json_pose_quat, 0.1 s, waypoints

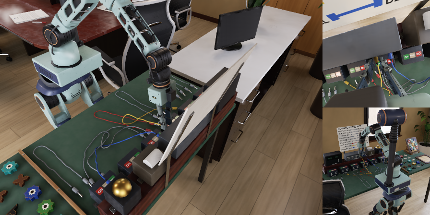R 655 7 161, 17 0 -98, -2 -100 0, 23. Base. Camera 1016 -535 833, -43 60 -67, 79 61 3
{"arm": {"position": [0.655, 0.007, 0.161], "rotation": [0.001, 0.996, -0.008, 0.087], "gripper": 0.023}, "base": [0.000, 0.000, 0.000]}

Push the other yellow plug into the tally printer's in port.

{"arm": {"position": [0.641, 0.045, 0.172], "rotation": [0.004, 0.996, -0.008, 0.085]}}
